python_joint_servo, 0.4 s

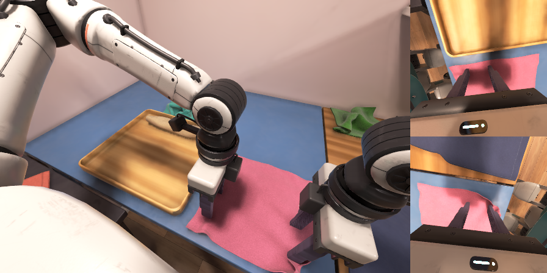R joints 106 26 -101 120 101 -77 -6, 337 -52 14, -1 5 -100, -99 -13 1, 54. L joints 121 37 -117 130 106 -70 1, 320 134 14, -1 0 -100, 99 12 -1, 56. Torso joints 202. Base. Head 32 42. Camera 141 44 398, 63 39 -67, 53 -85 0
right.servo_j([1.852, 0.457, -1.762, 2.089, 1.771, -1.343, -0.110])
right.gripper.move(0.054)
left.servo_j([2.116, 0.645, -2.041, 2.271, 1.846, -1.215, 0.017])
left.gripper.move(0.056)
torso.move(0.202)
base.move(0.000, 0.000, 0.000)
head.move(0.558, 0.733)

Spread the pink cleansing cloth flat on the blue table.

right.servo_j([1.857, 0.462, -1.758, 2.125, 1.770, -1.340, -0.078])
right.gripper.move(0.073)
left.servo_j([2.138, 0.640, -2.052, 2.307, 1.853, -1.195, 0.046])
left.gripper.move(0.077)
torso.move(0.201)
head.move(0.561, 0.733)
